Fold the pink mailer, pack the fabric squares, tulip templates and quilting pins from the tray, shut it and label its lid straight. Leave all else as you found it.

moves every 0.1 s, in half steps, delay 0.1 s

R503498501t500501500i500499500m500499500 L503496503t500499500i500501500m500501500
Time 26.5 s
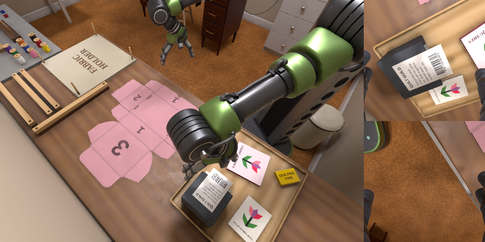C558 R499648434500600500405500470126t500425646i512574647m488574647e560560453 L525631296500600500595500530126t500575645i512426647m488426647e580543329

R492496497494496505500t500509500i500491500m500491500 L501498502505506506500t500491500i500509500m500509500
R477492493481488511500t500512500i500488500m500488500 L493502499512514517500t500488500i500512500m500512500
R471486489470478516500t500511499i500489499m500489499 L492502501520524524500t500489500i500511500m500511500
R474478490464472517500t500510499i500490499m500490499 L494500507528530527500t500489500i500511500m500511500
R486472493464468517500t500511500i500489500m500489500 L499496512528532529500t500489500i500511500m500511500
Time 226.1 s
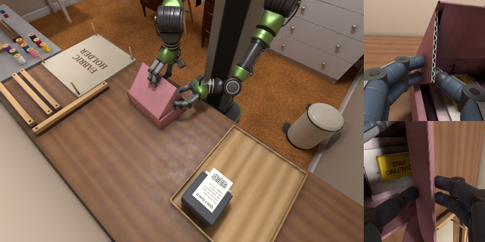C558 R480636383457579456446438443016t500485643i512519645m488518645e503578483 L499648367417510445445499583000t500507645i512492646m488492646e592579429

Rt500507498i500489497m500489497
Ri500489497m500489497
Rt500507497i500488496m500488496
Rt500507497
Rt500505498
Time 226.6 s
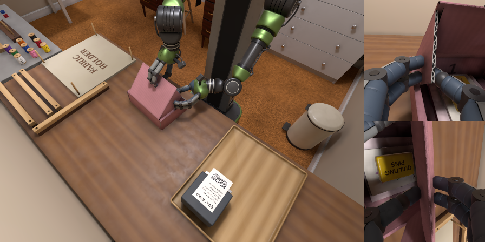C558 R480636383457579456446438443010t500489642i512517645m488516645e503578483 L499648367417510445445499583000t500507645i512492646m488492646e592579429

Rt500503499i500491498m500492498
Rt500502500i500492498m500493498 Lt500489494i500507497m500511495
Rt500501500i500493498 Lt500495498i500504499m500505498
Rt500501500i500494498m500494498 Lt500501500i500500501m500499500
Rt500500499m500495499 Lt500501500i500498500m500498500
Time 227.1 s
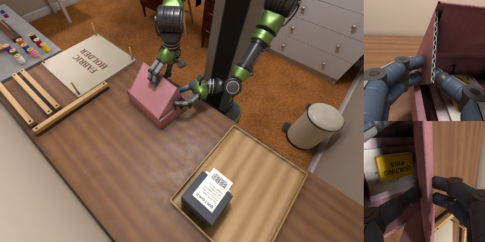C558 R480636383457579456446438443009t500489642i512516645m488515645e503578483 L499648367417510445445499583000t500508645i512492646m488492646e592579429

Rt500499500i500495499 Lt500502500i500497500m500497500
Rt500503500i500493499m500494499 Lt500503500i500496500m500496500
Rt500505499 Lt500510500i500491500m500492500
Rt500506499 Lm500493500
Li500494500
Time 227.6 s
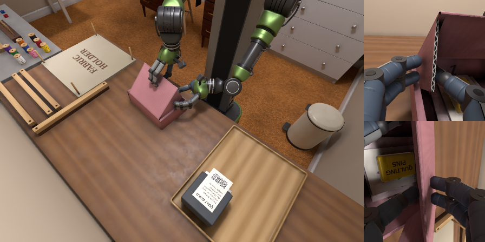C558 R480637383457579456446439443009t500487643i512514645m488514645e503578483 L499647367417510445445499583010t500513645i512487646m488486646e592579429

Rt500502499i500496499m500497499 Lm500497500
Rt500500501i500498500m500498500
Rt500498501i500499500m500500501
Rt500498501i500500501m500501501
Rt500498501i500501501m500501501
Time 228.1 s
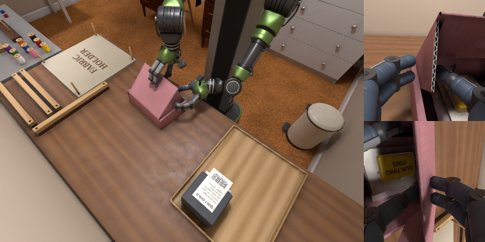C558 R480637383457579456446439443010t500486645i512514645m488514645e503578483 L499647367417510445445499583022t500520645i512481646m488481646e592579429

Rt500499500
Rt500499500m500501500 L509500511
Ri500501500 L528500527
L543500542
L552498551
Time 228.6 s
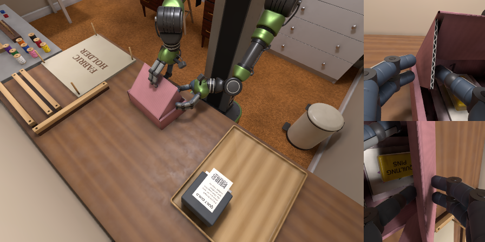C558 R480637383457579456445439443017t500482645i512517647m488516646e503578483 L500647368417510445445498583022t500520645i512481646m488481646e593579430

R506506508495500504500i500499500 L556496545
R513518514491500509500t500499500i500499500m500499500 L561494532
R521532521488500512500t500498500i500501500m500501500 L567492507
R521540523488500512500 L573488482
R519534522491500509500 L562488472
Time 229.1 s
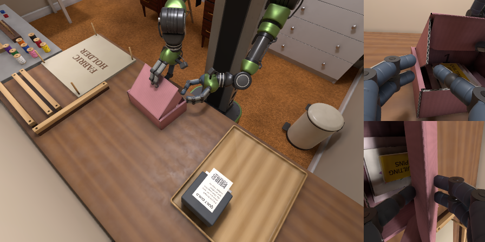C558 R481639385455576454448435445021t500480645i512520647m488519647e503579487 L511647375417510445445498584022t500520645i512481646m488481646e598577440

R510522513 L540492477
R506512508i500497499m500497499
Ri500495499
Ri500495498m500495498
Rt500502499i500494498
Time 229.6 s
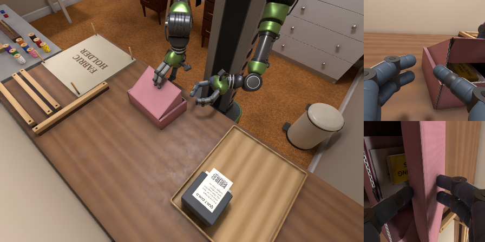C558 R484643387452572450450431448026t500478646i512522647m488522647e504579491 L519646371417510446445499584022t500520645i512481646m488481646e595577442

Rt500503499i500494498m500494498
Ri500494498
Rt500504499i500496499m500497499 L500498504
Rt500507498i500494499m500495499
Rt500508497i500493498
Rm500494499
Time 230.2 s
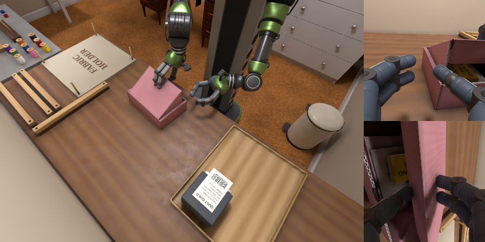C558 R484643387452572451450431448025t500479645i512522647m488521646e504579491 L519646371417510445445499583022t500520645i512481646m488481646e596577443

Rt500505499
Rt500503499m500494498
hold
R502500504t500502500i500496499m500496499 L501500497497500497500t500505500i500495500m500495500
R505504506503500497500t500501500i500499500m500499500 L509500476484496490500
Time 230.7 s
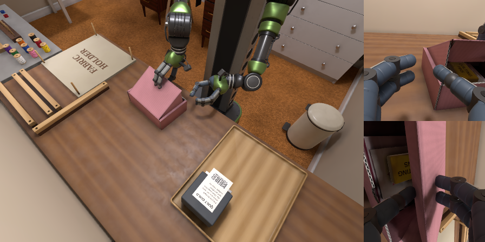C558 R484643387452572451450431448021t500482644i512521647m488520646e504579491 L519645372417510445445499583022t500520645i512481646m488481646e596577443

R507508510506500493500t500499500i500502500m500502500 L516498453472492482500
R509512511509502491500t500498500i500503500m500503500 L523494439463488477500
R509514511512502488500t500500499i500499500m500499500 L526490436460488474500
R509514511514502487500t500500499i500499500m500499500 L528490437456488471500
R509514511517500484500t500494500i500503499m500503499 L530488436458488471500
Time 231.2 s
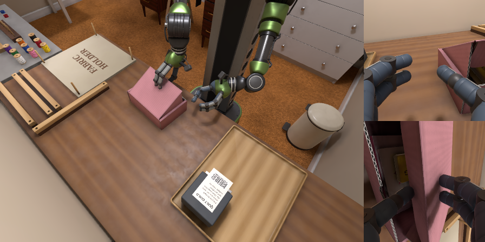C558 R485645388454576454447435445030t500478645i512526647m488526647e504579490 L522645363421509440442518579031t500525645i512476646m488476646e594577443

R510514513521500479500t500492500m500503499 L529490434457490469500
R510512513526500475500t500492501i500502499m500502499 L529492434459490468500
R509508511524500476500t500486500i500508499m500508499 L530496431458492466500
R509504509522500477500t500486500i500508499m500508499 L530498431460492465500
R506502508520500480500t500494500i500506499m500507499 L532500431462492465500
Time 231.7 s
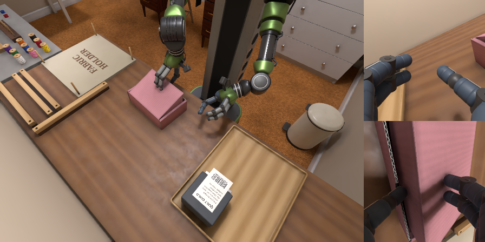C558 R487648390466587465439451437049t500467645i512534647m488533647e503578484 L527644350427507432445552565032t500525645i512476646m488476646e593577442

R506502508519500483500t500498500i500506499m500507499 L530502431462492465500
R506506508519500483500t500501500m500505500 L531504429464494464500
R506512508517500484500i500503500 L532504426464494464500
R506524508515500484500i500500501m500500501 L532506426465496461500
R507534510513500485500i500499501m500499501 L533508423465496461500
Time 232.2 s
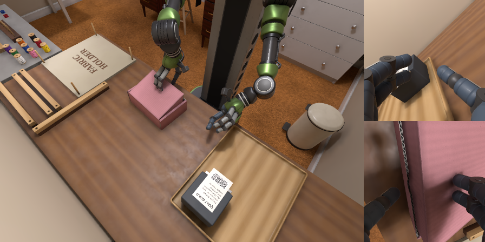C558 R489649392477595477434467432065t500460645i512543645m488543646e501577478 L534644335431506428458578546032t500525645i512476646m488476646e591578438

R506540508i500498501m500497501 L533510423467496460500
R505540506i500497501 L535510423468496459500
Ri500496500m500495500 L535512423468498458500
R502516504i500495500m500494500 L535512418469500457500
Ri500494501m500493501 L537516417469500457500
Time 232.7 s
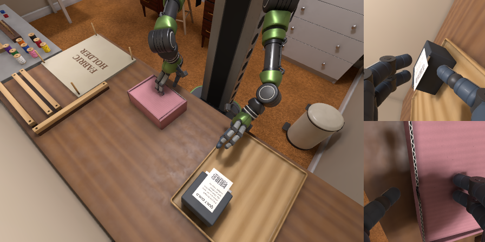C558 R490655393482597482433474431066t500460645i512544646m488544646e501576474 L540646320434507425481595525032t500525645i512476646m488476646e590579429

Ri500493501m500492501 L534516421475502459500
Ri500492501m500491501 L525512443482500471500
Ri500491500m500490500 L512506468490500483500
Rm500490500
Ri500491500m500489500
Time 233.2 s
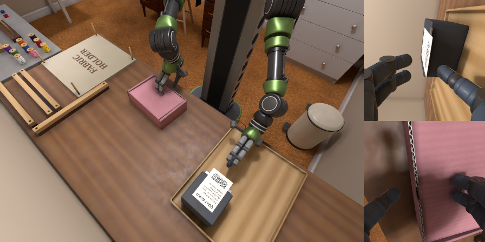C558 R490655393481596481433473431065t500460645i512543646m488543646e501576475 L546649306435510424505599509032t500525645i512476646m488476646e589579419

Ri500490500 L501498502
Ri500490501m500488500
Ri500489501 L491504489
Rm500487500 L473514470
Ri500489500 L460518455
